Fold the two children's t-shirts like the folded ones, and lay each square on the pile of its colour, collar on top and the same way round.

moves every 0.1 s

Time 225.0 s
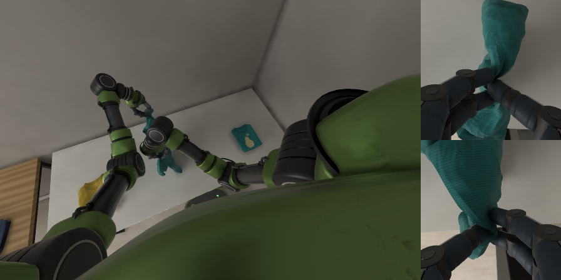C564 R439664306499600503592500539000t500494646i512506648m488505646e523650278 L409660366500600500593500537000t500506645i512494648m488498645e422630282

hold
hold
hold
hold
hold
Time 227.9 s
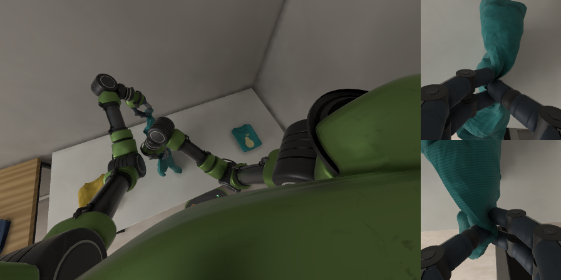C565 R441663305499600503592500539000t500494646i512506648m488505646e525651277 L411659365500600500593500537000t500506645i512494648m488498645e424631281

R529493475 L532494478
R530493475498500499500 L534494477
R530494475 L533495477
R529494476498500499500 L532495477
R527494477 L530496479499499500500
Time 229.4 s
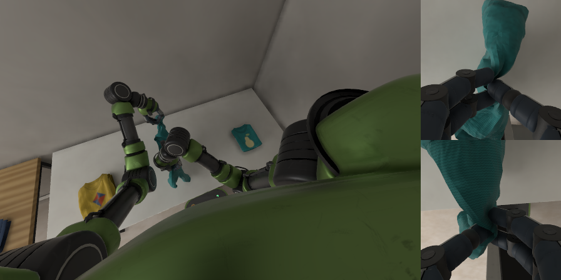C564 R456660291500600500592500539000t500494646i512506648m488505646e538654270 L429657353500600500593500538000t500506645i512494648m488498645e431640271

B506526500
B509538500
R493500498500500499500 B511548500
B513556501
B514561501
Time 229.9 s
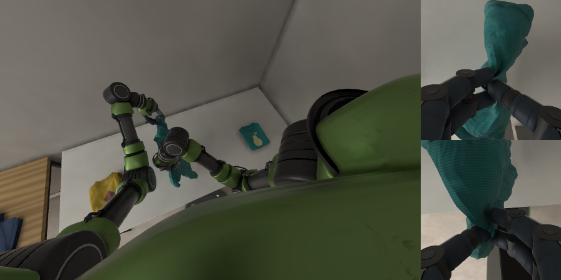C564 R456660291500600500592500539000t500494646i512506648m488505646e536653270 L428657353500600500593500538000t500506645i512494648m488498645e431640271

B514562500
B514561500
B513558500
B512552501
B510543500
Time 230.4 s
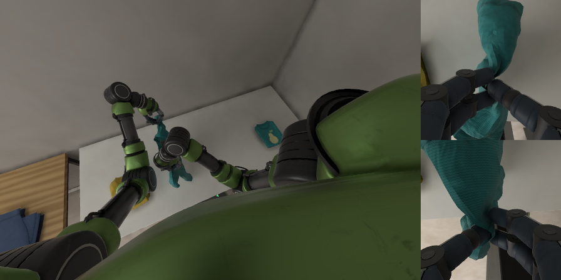C564 R457660292500600500592500539000t500494646i512506648m488505646e536654270 L429657353500600500593500538000t500506645i512494648m488498645e430640271

B508533500
B505522500
hold
hold
R505499499
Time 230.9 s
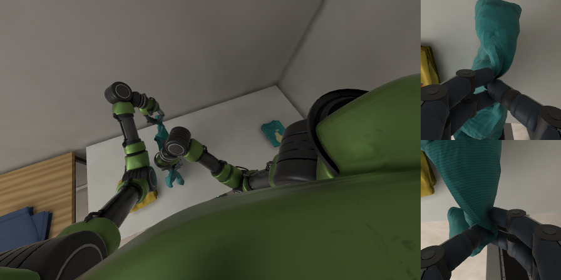C564 R458660292500600500592500539000t500494646i512506648m488505646e541654270 L430657353500600500593500538000t500506645i512494648m488498645e434640272

hold
hold
hold
hold
hold
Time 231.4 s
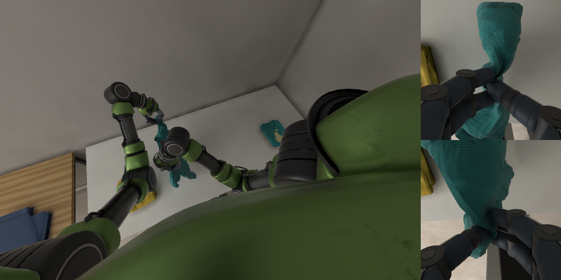C564 R457660291500600500592500539000t500494646i512506648m488505646e538654270 L429657353500600500593500538000t500506645i512494648m488498645e432640271

hold
hold
hold
hold
hold
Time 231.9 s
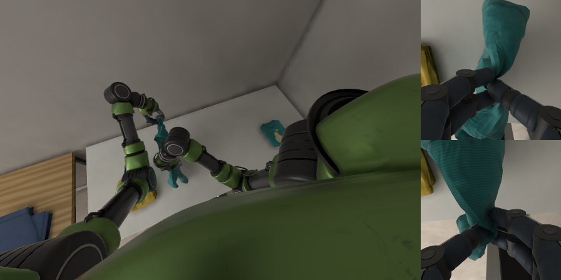C564 R457660291500600500592500539000t500494646i512506648m488505646e538654270 L429657353500600500593500538000t500506645i512494648m488498645e432640271

hold
hold
hold
hold
hold
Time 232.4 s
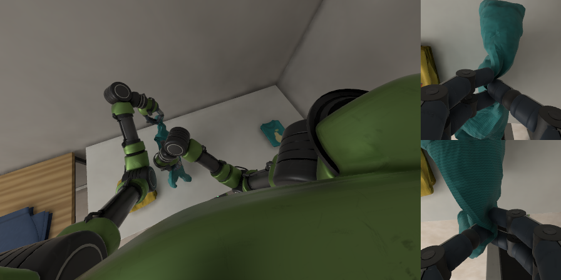C564 R457660291500600500592500539000t500494646i512506648m488505646e538654270 L429657353500600500593500538000t500506645i512494648m488498645e432640271

hold
hold
hold
hold
hold
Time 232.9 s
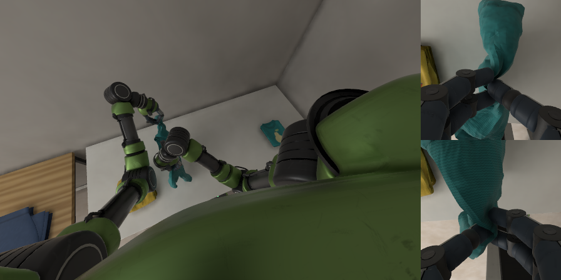C564 R457660291500600500592500539000t500494646i512506648m488505646e538654270 L429657353500600500593500538000t500506645i512494648m488498645e432640271

hold
hold
hold
hold
hold
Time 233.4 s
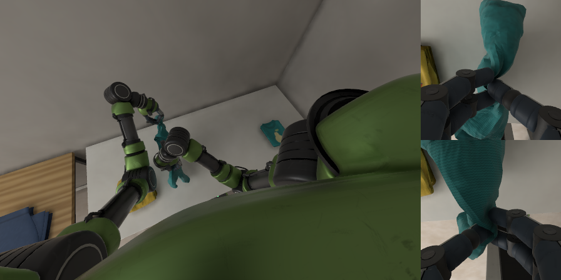C564 R457660291500600500592500539000t500494646i512506648m488505646e538654270 L429657353500600500593500538000t500506645i512494648m488498645e432640271

hold
hold
hold
hold
hold
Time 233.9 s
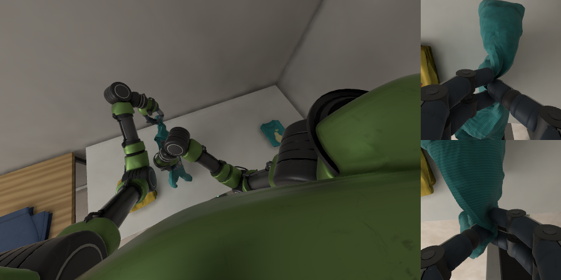C564 R457660291500600500592500539000t500494646i512506648m488505646e538654270 L429657353500600500593500538000t500506645i512494648m488498645e432640271

hold
hold
hold
hold
hold
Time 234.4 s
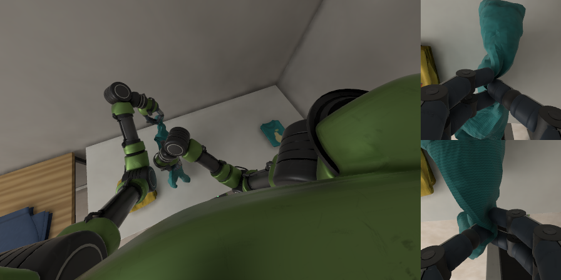C564 R457660291500600500592500539000t500494646i512506648m488505646e538654270 L429657353500600500593500538000t500506645i512494648m488498645e432640271

hold
R508507502499500502500 L508507502501500502500
R515515504499500503500 L516516506501500504500
R523522507498501505500 L524523509501500506500
R527524508498501506500 L528524510501501507500
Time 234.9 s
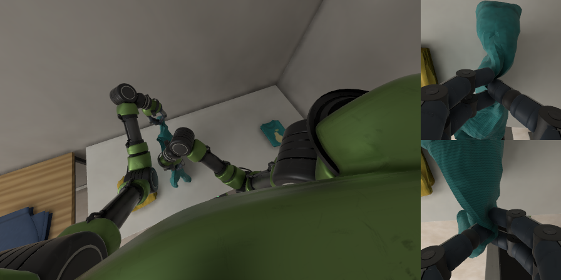C564 R460664293497600499592503539000t500494646i512506648m488505646e544654268 L432661354497600500593503538000t500506645i512494648m488498645e435641271

R529523510497501506500 L530522511501501508500
R530521510497500506500 L531520512501500508500
R530519511498500506500 L531519512501500507500
R530518511498500506500 L531519512501500507500
R530518511498500506500 L531519512501500507500
